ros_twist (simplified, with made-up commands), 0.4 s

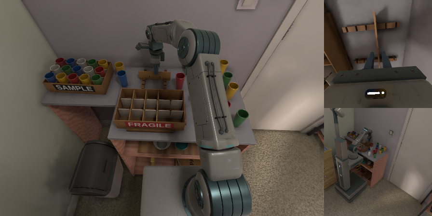R 695 182 73, 0 0 -100, 100 -4 0, 22. Base. Head 0 54. Camera -4 150 685, 58 0 -81, 0 -100 0

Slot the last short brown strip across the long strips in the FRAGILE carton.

twist: {linear: {x: 0.001, y: -0.002, z: -0.040}, angular: {x: 0.00, y: 0.00, z: 0.00}}
gripper: {position: 0.022}
cmd_vel: {linear: {x: 0.000, y: 0.000}, angular: {z: 0.000}}
head: {pan: 0.00, tilt: 0.00}
